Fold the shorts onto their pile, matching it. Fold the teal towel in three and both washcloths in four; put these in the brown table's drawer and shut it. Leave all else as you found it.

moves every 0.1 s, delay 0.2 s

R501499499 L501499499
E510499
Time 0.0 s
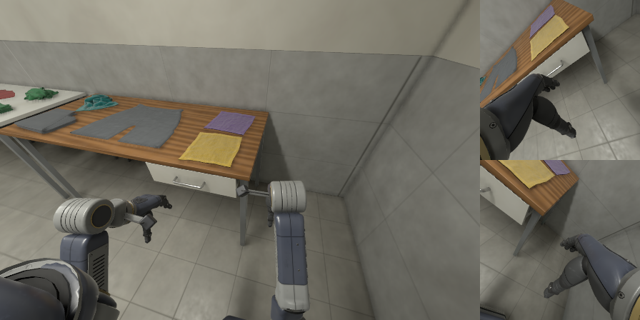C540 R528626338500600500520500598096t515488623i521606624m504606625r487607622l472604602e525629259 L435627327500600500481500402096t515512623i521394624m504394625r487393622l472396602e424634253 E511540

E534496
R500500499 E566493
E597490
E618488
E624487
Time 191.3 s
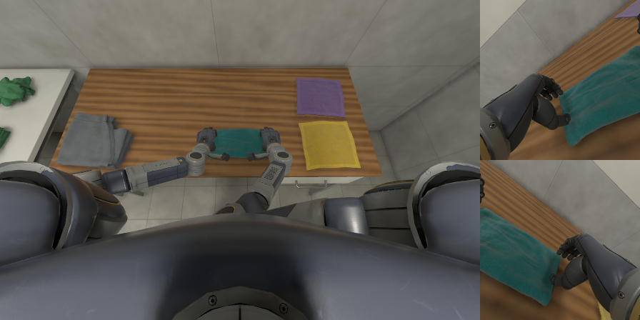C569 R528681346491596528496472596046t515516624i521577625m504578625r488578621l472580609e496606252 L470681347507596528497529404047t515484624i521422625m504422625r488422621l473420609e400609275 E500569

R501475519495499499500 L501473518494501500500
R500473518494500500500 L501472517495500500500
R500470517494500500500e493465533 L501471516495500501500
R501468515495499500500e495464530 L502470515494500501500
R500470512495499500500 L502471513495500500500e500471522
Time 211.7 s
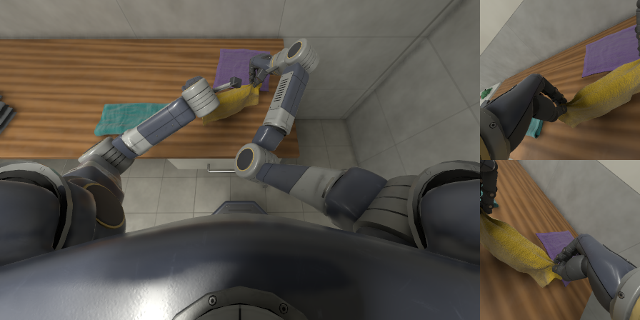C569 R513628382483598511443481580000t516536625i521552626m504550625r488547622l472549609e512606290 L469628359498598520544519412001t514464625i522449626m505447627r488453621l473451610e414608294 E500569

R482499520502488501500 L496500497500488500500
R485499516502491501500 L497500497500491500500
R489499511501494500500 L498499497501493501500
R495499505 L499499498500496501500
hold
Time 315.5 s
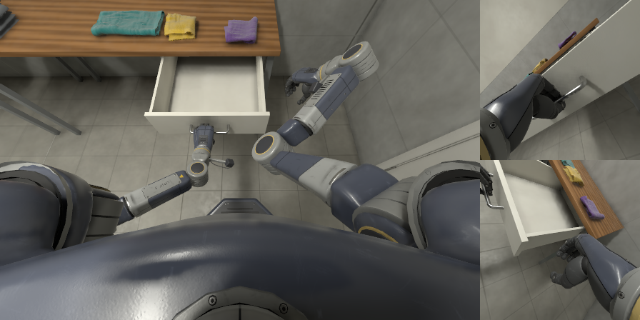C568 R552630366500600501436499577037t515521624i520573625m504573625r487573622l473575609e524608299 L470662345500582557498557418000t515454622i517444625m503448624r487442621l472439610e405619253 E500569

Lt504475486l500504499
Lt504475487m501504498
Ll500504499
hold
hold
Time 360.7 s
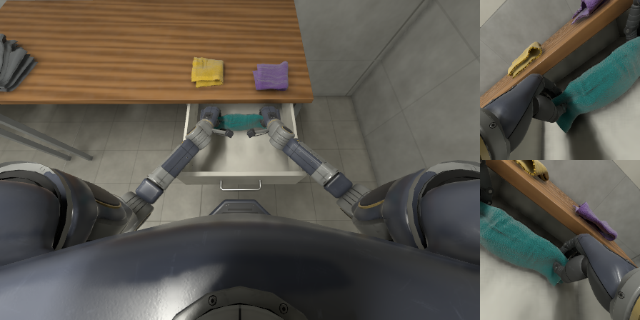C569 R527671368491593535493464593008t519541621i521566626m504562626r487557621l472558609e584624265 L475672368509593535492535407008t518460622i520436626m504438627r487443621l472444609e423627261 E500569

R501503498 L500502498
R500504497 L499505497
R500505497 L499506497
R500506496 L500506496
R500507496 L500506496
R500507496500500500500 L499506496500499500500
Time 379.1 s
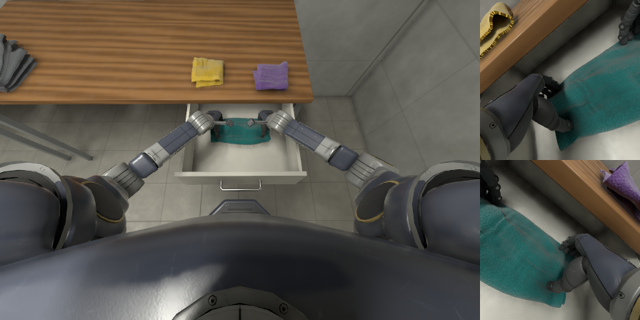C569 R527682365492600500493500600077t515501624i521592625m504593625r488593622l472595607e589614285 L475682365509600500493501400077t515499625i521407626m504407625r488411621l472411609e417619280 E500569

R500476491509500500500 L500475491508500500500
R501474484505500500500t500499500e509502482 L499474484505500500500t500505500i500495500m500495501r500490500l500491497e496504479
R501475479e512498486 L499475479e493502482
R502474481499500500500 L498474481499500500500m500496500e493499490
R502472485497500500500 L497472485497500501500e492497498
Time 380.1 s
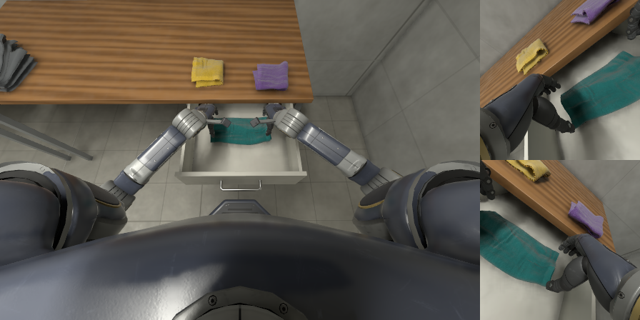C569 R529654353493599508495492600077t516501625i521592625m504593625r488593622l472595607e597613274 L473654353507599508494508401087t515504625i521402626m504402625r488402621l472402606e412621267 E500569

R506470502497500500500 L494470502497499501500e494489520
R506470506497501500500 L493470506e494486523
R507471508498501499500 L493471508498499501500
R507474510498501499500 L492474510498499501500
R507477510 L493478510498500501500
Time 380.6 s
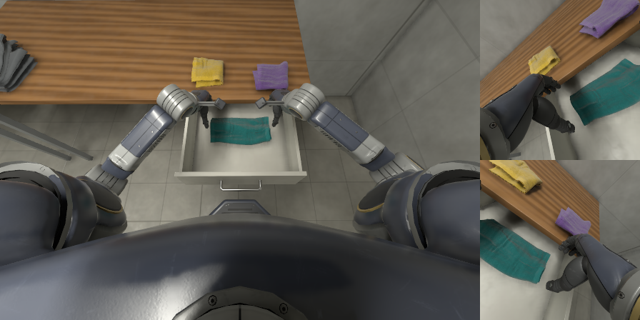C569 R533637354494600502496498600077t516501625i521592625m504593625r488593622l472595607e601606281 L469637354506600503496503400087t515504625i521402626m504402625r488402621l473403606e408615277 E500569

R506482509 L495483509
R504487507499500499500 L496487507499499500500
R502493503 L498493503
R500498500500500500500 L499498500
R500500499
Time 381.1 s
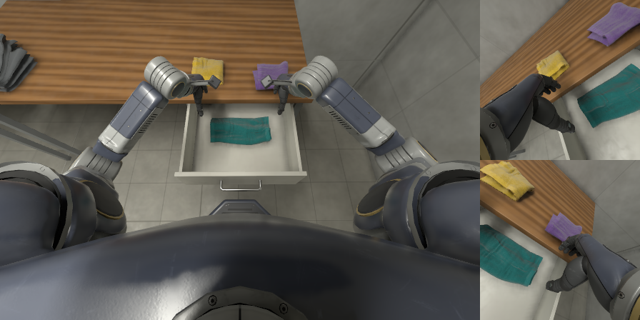C569 R536627358495600500496500600077t516501625i521592625m504593625r488593622l472595607e602600288 L466627359505600500497500400087t515504625i521402626m504402625r488402621l473403606e406608287 E500569

hold
hold
hold
R508500503500497500500t499504500i500494500m500495500r500495500l501496502 L491500503500504500500t500494500i500508500m500508500r500509500l500505502
R517501507500493500500e512494491 L482501507501508500500t500490500i500512500m500511500r500511500
R526501511501489499500m500495500r500495500e516491487 L473501511501510501500m500506500r500506500l500505502
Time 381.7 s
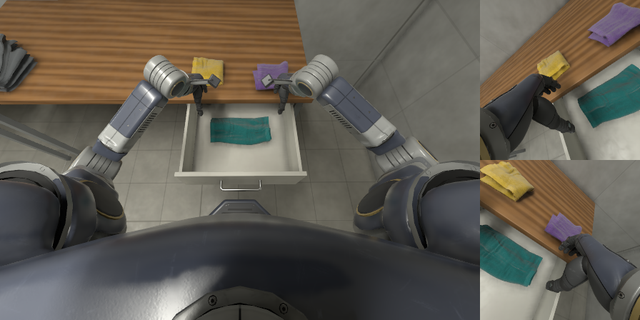C569 R536627358495600500496500600077t516501625i521592625m504593625r488593622l472595607e602600289 L466627359505600500497500400087t515504625i521402626m504402625r488402621l473403606e406608287 E500569

R532501514501487499500t500504500l500497501e516491486 L468501514501513501500t500497499i500504500m500505500r500504500l499503501
R535501515501486499500t500506500i500496500m500498500e514491487 L466501515501514501500t500499499i500501500
R535502515501486499500t500502500i500500501m500499500e512491490 L465502515500514501500t500501500m500501500
R534502515501486499500t500506500i500497500m500498500 L465502515500515501500t500492500i500505500m500502500
R534502515500485499500t500499500i500502500m500500501 L465502515501515501500t500499500i500499500m500501500
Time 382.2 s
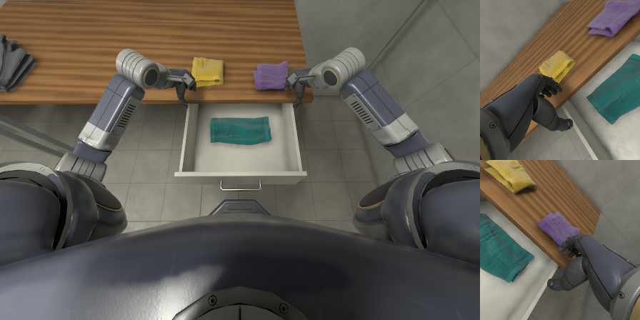C569 R551628365497600499476500597065t515507625i521586625m504587625r488588622l473589609e609596282 L451628365504600500476501403068t515495624i521413626m504412625r488412621l473413610e399605281 E500569

R534502515500485499500m500501500 L465502515501514501500t500492500i500503500m500502500
R535501515501486499500m500501500 L466502515501514501500t499502500i500498500m500499500l499496499e493486506
R534502515501486499500 L466501515501515501500m500499500e494484510
R533502514501485499500 L466501514501514501500m500499500
R530502513501486499500 L470502513501513501500l500500499
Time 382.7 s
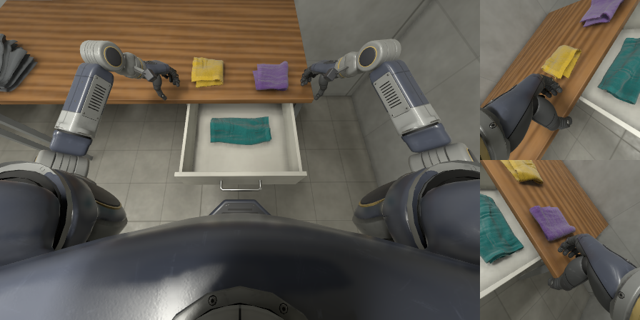C569 R570629374498600499450500587064t515508625i521586625m504587625r488587622l473589609e613591281 L432630374502600499450500413060t515490625i521415626m504414625r488413621l473413610e394598282 E500569

R526501511501489499500 L474502511501512501500l500501500
R520501508501491499500 L479501508501509501500
R515500506500493499500 L485500505500506501500
R508499502 L492499502500503501500
R502499500 L498499500
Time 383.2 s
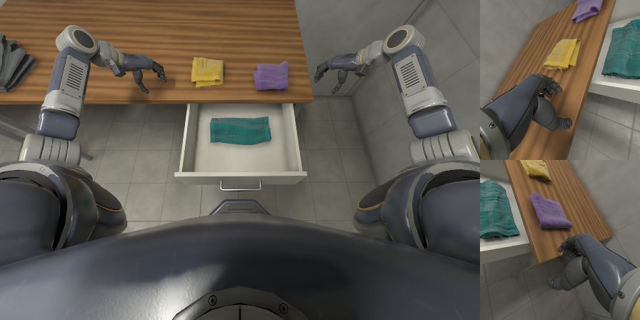C569 R586631381499600500431499573064t515507625i521586625m504587625r488587622l473589609e611587287 L416631381501600500431501427065t515493625i521414626m504413625r488413621l472411609e393592288 E500569

hold
hold
R492500494501502500500t500503500i500496500m500496500r500496500l500496500 L508500495500498500500t500497500i500503500m500504500r500505500l500505500
R484500490501505500500t500509500i500495500m500490500r500490500l500490500e505505489 L516500490500495499500t500495500i500505500m500507500r500506500l500506500
R477499486500508501500t500509500i500495500m500495500r500495500l500496500e506506486 L523499485501493499500t501492500i500504500m500502500e497511485
R473499483500509501500t500504500i500495500m500495500r500495500l500497500e504509485 L528499483501491499500t500498500m500502500l500503500e498512483
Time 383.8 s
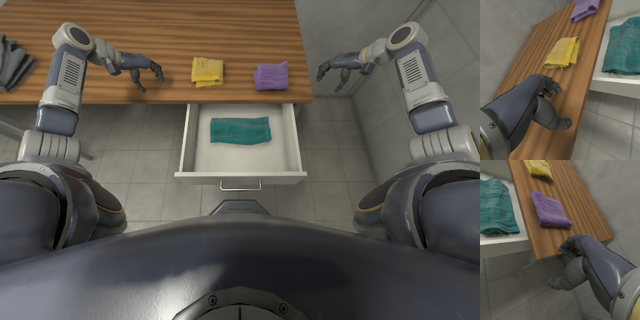C569 R587631381500600500430500572063t515508625i521586625m504586625r488587622l473588609e611587288 L416631382500600500430500429064t515493625i521414626m504414625r488413621l472412609e394592289 E500569

R470500482501509501500t500503500i500495500m500497500r500497500l500498500e502510485 L530500482501490499500t500496500i500505500m500505500r500505500l500504500e501514485
R470499483501510502500i500498500m500498500e502509487 L530500483500490498500t500497500m500505500e503514487
R471499483500510502500t501513498i500494499m500496499 L530499483500490498500t500496500m500505500e504513489
R472500483500510501500t500503500i500498500m500498500 L529500483500490499500t500490499i500505500e504512490
R472500484501510501500t500499500i500499500m500499500 L528500484501490499500t501479496i500511498m500506499e506511492
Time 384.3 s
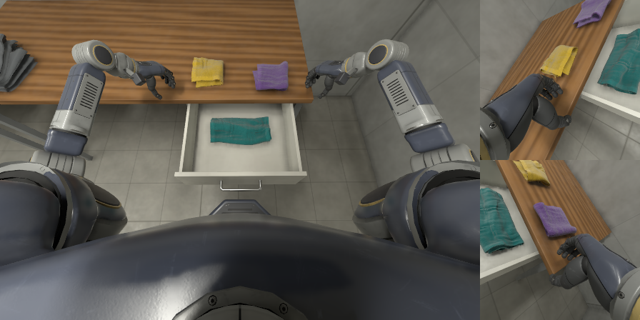C569 R572631373498600502443498582047t515516625i521578625m504578625r488578622l473580609e613592280 L431631373502600501443502418050t515486625i521421626m504421625r488421621l472420609e393599280 E500569

R472499484501510502500 L527499484501491498500t500501500i500500499m500501500
R473499484500510502500t500496500m500501500 L527499485500491498500t500507501i500497500m500499500
R473500484500510502500 L527500485500490499500
R472503484501509502500 L528502485501490499500
R472505484503509502500 L528505485503491498500t500501500
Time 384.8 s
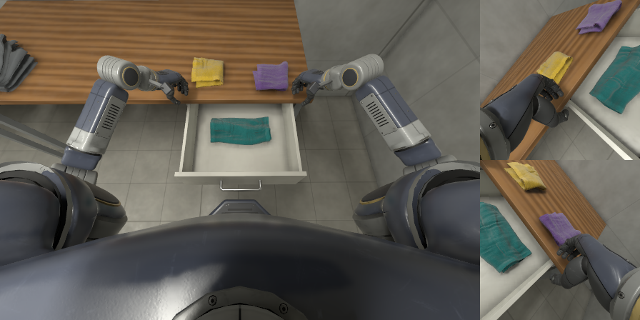C569 R556631365496600503460495592044t515518624i521576625m504576625r488577622l473579609e612597276 L446631365505600503460505409038t515478624i521426625m504425625r488423621l472420609e397606275 E500569

R471509483503509502500 L529510484503492498500e516519491
R470514483503508502500 L530514484503492498500e519520489
R471519484504508502500 L529518485504491498500e524522485
R474521485504509502500 L526522486504491498500e526522480
R479523487504509502500 L521523488504491498500
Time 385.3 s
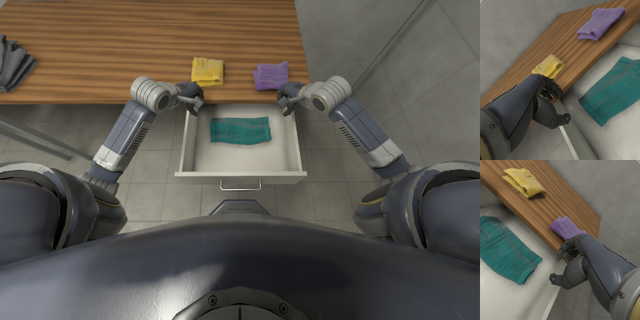C569 R540635356493599509477490597045t515517624i521576625m504577625r488577622l473579609e604608273 L462635357507599509477510403045t515483625i521424625m504423625r488423621l472420609e406616271 E500569

R484524489504508501500e480519483 L516524489503492498500
R490525492503506501500 L510525492503495499500
R494526494 L506527494502497500500
R496530495501501500500 L504530495502499500500
R497533496502500500500 L503532496
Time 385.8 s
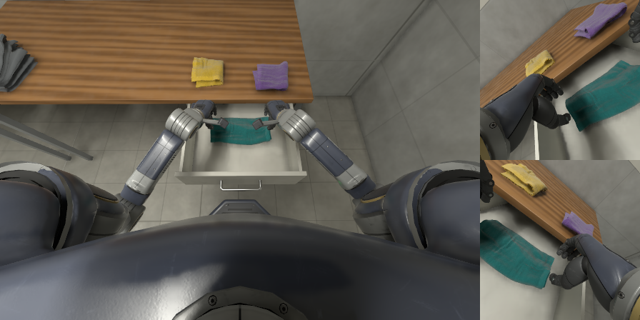C569 R529648351491598517492482598045t515517624i521576625m504577625r488577622l473579609e592620263 L473648352509598517492517402045t515483625i521424625m504423625r488423621l472420609e420626258 E500569

R497534496 L502534496501500500500
R498534497501500500500 L501534496502500500500
R499533498501500500500 L501534498
R500532498501500500500 L500532499
R501529499 L500529499
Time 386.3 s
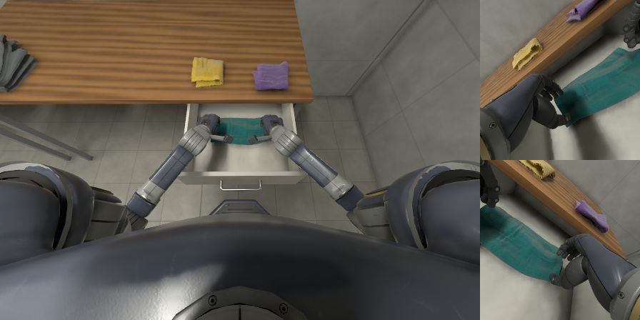C569 R527667349491598519493480598045t515517624i521576625m504577625r488577622l473579609e589623256 L475667350508598520493521402045t515483625i521424625m504423625r488423621l472420609e421627251 E500569

R500525499 L500525499
R500519499 L500519499
R500513500 L500513499
R500507500 L499507499
hold
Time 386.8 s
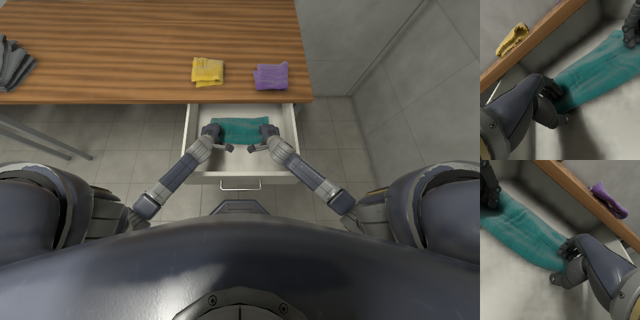C569 R527682349491598520493479598045t515517624i521576625m504577625r488577622l473579609e585625253 L475682350508598520493521402045t515483625i521424625m504423625r488423621l472420609e423628250 E500569

hold
Lt500501500
Rt500504500i500496500m500496500r500496500l500497500 Lt500496500i500504500m500504500r500504500l500505500
Rt500505500m500495500r500495500l500496500 Li500505500m500505500r500505500l500506500
R500501500t500505500i500496500r500495500 L499502501i500505500m500505500l500506500
Rt500504500i500496500m500495500r500495500l500496500 Lt500496500i500505500m500505500r500505500l500506500
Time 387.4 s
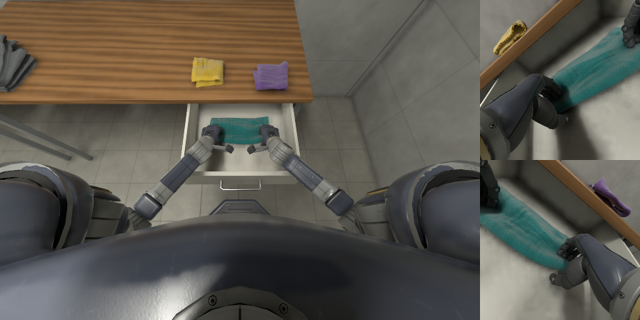C569 R527683349491597521493479597044t515517624i521576625m504577625r488577622l473579609e584626254 L475683350509598520493521402043t515482624i521424625m504424625r488423621l472421609e423628250 E500569

Rt500504500i500496500m500495500r500495500l500496500 Lt499496500i500505500m500505500r500505500l500505500
Rt500504500i500496500r500495500l500496500 Li500505500m500505500l500505500
Rt500504500i500495500m500495500r500494500l500496500 Lt499496500i500505500m500505500r500505500l500505500
Rt500504500i500495500m500495500r500494500l500495500 Lt500495500i500505500m500505500r500505500l500505500
Rt500504500i500495500m500495500r500494500l500495500 Lt500495500i500506500m500505500l500505500
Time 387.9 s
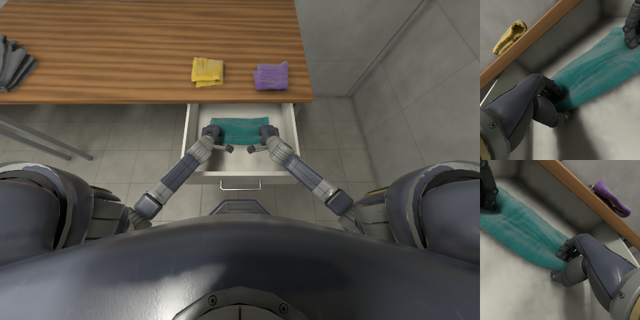C569 R527683349491597521493478597032t515524624i521571625m504571625r488571622l473572609e584626254 L475684350509598520493521402031t515477624i521431626m504431625r488431621l472431609e424628250 E500569

Rt500504500i500495500m500495500r500494499l500495500 Lt500495500i500506500m500505500r500505500l500505500
Rt500504500i500495500m500495500r500494499l500495500 Lt500495500i500507500m500505500r500505500l500505500
Rt499504500i500494500m500495500r500494499l500494500 L500501499t500495500i500507500m500506500r500505500l500505500
Rt499504500i500494500m500495500r500495500l500494500 Lt500494500i500508499m500506500r500505500l500505500
Rt500505500i500493500m500495500r500495500l500494500 Lt500493500i500509499m500506500r500505500l500505500
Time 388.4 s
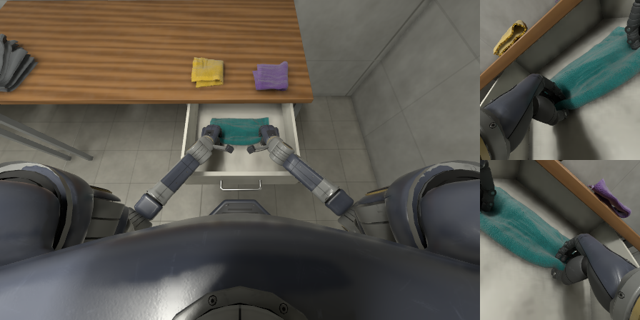C569 R527683349491597521493478597022t516529625i521565626m504566625r487565622l472565609e584626254 L475684350509597521493521403020t515472625i521437626m504437626r488437622l472438609e424628250 E500569

Rt500505500i500492499m500494500r500494500l500494500 Lt500492499i500509499m500506499r500505500l500505500
Rt500506500i500491499m500494500r500494499l500494500 Lt500491499i500504499m500507499r500506500l500505500
Rt500507499i500490498m500499499r500493499l500494500 Lt500496499m500507499r500506500l500505500
Rt500506499i500494499r500493499l500494500 Lt500493498i499507498m500502499r500508499l500504500
Rt501515495i499489496m500494497r500493500l501499500 Lt501481494i499514496m500505497r500507499l500503500
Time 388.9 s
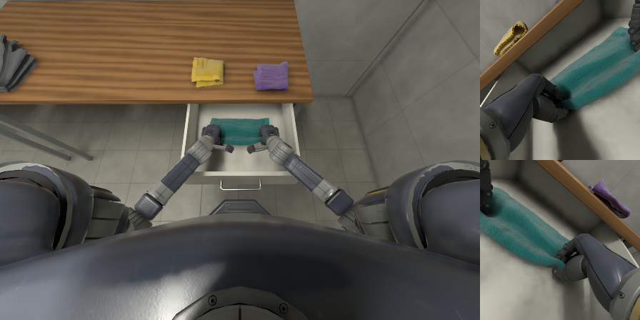C569 R527683350491597521493478597013t515533625i521559627m504562626r487559622l472556610e584626254 L475683350509597521493522403012t515469626i521443627m504442626r488443622l472446609e424628250 E500569

Rt502526489i499483493m500490497 Lt503469488i498520493m500508496
Rt504535483i498478490m501488496r501494497 Lt504462483i498523490m501510495
R502504499t504533484r502492497 Lm501509496
Ri496480491
Ri490484493r501495498 L499502500r500503500
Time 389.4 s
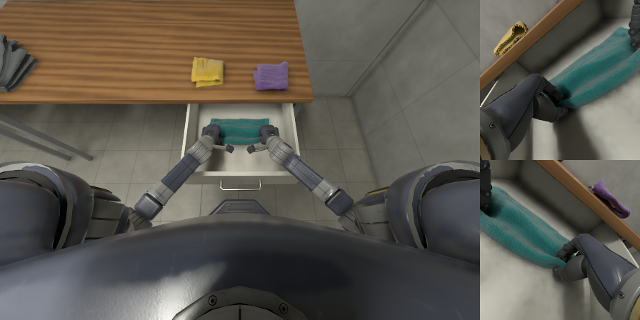C569 R527683350491597521493478597007t516536624i524557626m504559625r487555623l473553610e584626254 L475683350509597521493522403006t514466625i520445627m504445625r487450622l472450609e424628250 E500569

R500503499m500490496r501495498 Li498522490l500501500
R500504500i492482492 L499503500m500509496
Ri497480491 Lr501506497
R502503500i499479491l500499500 L498503501
R502503501
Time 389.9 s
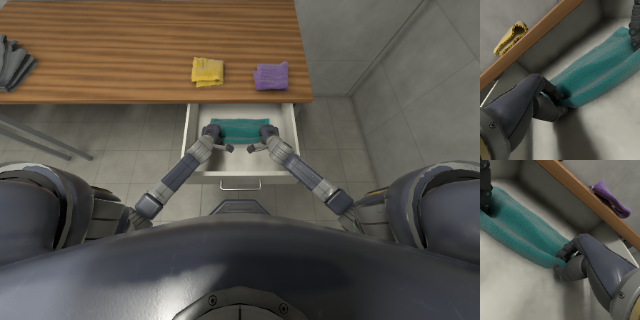C569 R527683350491597521493478597005t514537624i521557626m504558625r488552622l473553610e584626254 L475683351509597521493521403005t515465625i521445627m505445625r487451623l472451609e424628251 E500569

hold
R502503501t507532485 L498502501
hold
L498503501
R502503501
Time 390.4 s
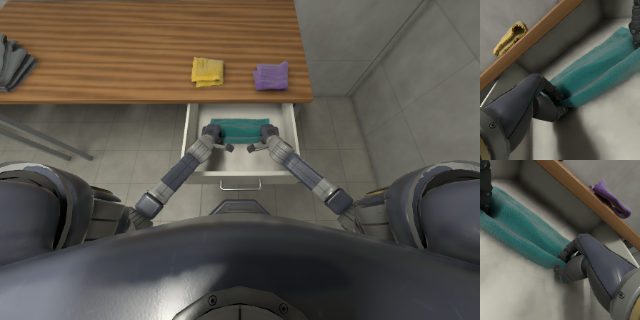C569 R527683350491597521493479597005t512537624i516557626m504558625r488551621l473552610e584626255 L475683351509597521492521403005t515465625i521445627m504446625r487453621l472451609e425629251 E500569

L498503501
R501503501
R501503502 L498503501
hold
L498503501
